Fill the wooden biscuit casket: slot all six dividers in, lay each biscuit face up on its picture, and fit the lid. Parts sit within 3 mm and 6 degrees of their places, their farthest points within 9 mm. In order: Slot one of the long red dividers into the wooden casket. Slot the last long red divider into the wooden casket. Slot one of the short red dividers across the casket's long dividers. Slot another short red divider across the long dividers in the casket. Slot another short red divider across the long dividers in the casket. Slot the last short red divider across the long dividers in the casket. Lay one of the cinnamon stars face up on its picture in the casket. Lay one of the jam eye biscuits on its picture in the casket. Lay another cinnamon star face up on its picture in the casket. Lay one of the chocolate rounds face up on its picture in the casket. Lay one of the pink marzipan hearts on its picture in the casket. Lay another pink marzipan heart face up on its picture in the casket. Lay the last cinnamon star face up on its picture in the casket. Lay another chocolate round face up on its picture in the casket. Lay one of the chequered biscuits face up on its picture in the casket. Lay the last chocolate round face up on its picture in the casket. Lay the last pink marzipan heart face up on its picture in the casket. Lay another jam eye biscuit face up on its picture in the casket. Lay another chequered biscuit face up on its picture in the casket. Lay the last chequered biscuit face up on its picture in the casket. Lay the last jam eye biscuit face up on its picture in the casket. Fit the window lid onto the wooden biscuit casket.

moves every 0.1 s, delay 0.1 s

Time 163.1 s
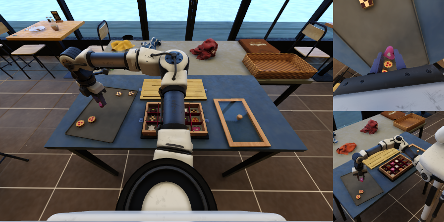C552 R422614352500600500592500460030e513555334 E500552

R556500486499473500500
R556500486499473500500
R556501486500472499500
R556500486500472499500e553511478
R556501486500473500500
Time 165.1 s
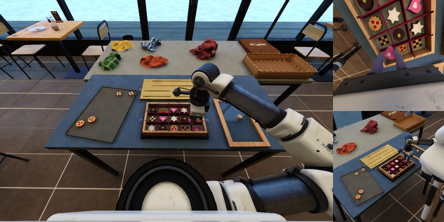C552 R531615324500600499514501599030e587569255 E500552

R510511498500494500500e501507490
R502507500
R500503500
hold
hold
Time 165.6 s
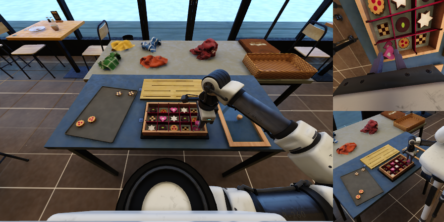C552 R537618322501600500502500600030e588571249 E500552

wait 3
R499507499
R498513499
R499517499
R500516499
R500514499
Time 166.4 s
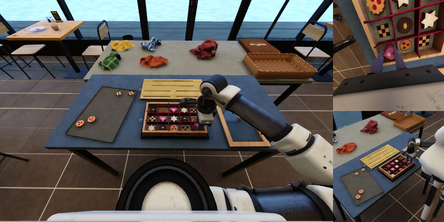C552 R537623322501600499502501600030e588573249 E500552

R499511500
R500506500
R500502500
hold
hold
R500500500500500500503
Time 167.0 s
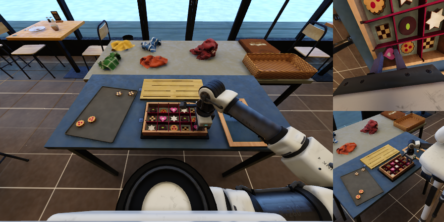C552 R536627321501600500503500600030e588575249 E500552

hold
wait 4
R500500500500500500497
hold
R500493500
R500480500500500500496
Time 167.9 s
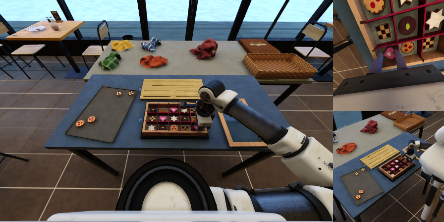C552 R536627321501600500502500600031e588575249 E500552

R490471501500499500514
R471471503500498500500
R454479505499497500500
R445490506499496500500
R442498506500496501500
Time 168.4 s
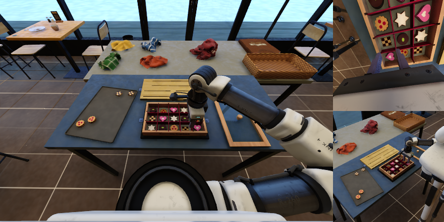C552 R521615323501600499499501600044e586566263 E500552

R441501506500496501500
R441501506500496501500
R441501506500496500500
R441502506500496501500
R441502506500495501500
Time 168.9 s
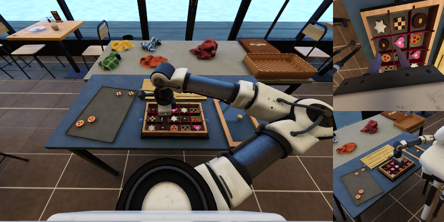C552 R494615327501600499492501600044e578561287 E500552

R441502506500495501500
R441501506501496500500
R442501506501496500500
R442501506500496501500
R442502507500496501500
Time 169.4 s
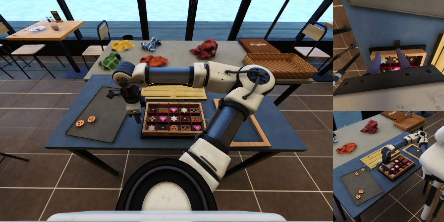C552 R462616331501600499484501599044e551556318 E500552

R441501507500496501500
R441501506501496500500
R442501506500495500500
R442502506500495500500
R442502506500496501500
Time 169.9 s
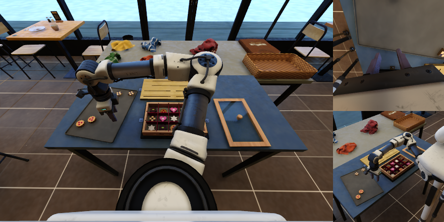C552 R436617334501600499477501597044e528555330 E500552

R442502506501496501500
R443503506501496501500
R449507506501496501500
R459512505500497501500
R473516504500498500500
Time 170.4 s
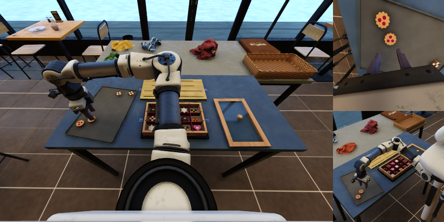C552 R408619337501600500471501596044e499557336 E500552

R487516502
R497512501
hold
R501501500
R500500500
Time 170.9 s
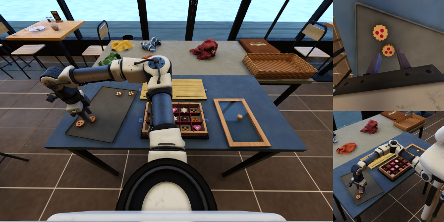C552 R403624338501600499470501595044e492561337 E500552

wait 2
R500506500
R500512500
R500513500
R500509500
R500504500
